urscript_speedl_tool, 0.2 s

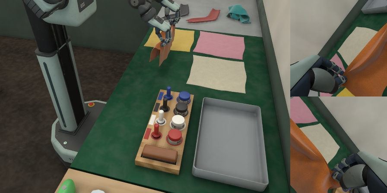R 71 505 920, 5 100 -1, 96 -5 -28, 0, tips 13 41 101, 18 48 105, 3 47 105, -10 42 102. L 124 506 1103, 5 100 -1, -96 5 27, 0, tips 16 -39 102, 18 -50 106, 2 -48 105, -10 -42 102. Base. Camera 681, 0 66 75, 100 1 0

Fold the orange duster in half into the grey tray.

speedl(in_tool([-0.019, 0.033, -0.021, 0.00, 0.00, 0.00]), a=5) # right
rq_move(255) # right
set_thumb([0.000, 0.000, 0.000]) # right
set_index([0.000, 0.000, 0.000]) # right
set_middle([0.000, 0.000, 0.000]) # right
set_ring([0.000, 0.000, 0.000]) # right
speedl(in_tool([0.018, -0.029, -0.023, 0.00, 0.00, 0.00]), a=5) # left
rq_move(255) # left
set_thumb([0.000, 0.000, 0.000]) # left
set_index([0.000, 0.000, 0.000]) # left
set_middle([0.000, 0.000, 0.000]) # left
set_ring([0.000, 0.000, 0.000]) # left
set_base([0.000, 0.000, 0.00])
